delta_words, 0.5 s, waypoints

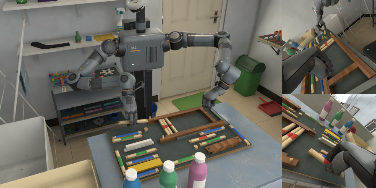R -61 786 1031, 0 100 2, 14 2 -99, 12, tips 17 32 123, 25 61 125, 6 61 124, -13 40 60. L 356 762 1103, 1 100 -1, 94 0 35, 3, tips 17 -37 124, 24 -57 125, 6 -57 125, -13 -40 66. Base. Camera 1748, -1 52 86, 100 2 0

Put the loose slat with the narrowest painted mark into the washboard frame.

R right 57 up 2 near 10 tipaway 2 cw 36 tipleft 2 close 12t501507498i500496499m500497499r500501497 L right 1 down 1 near 1 tipaway 0 open 1t500500500i500500500m500500500r500500500 B500500500
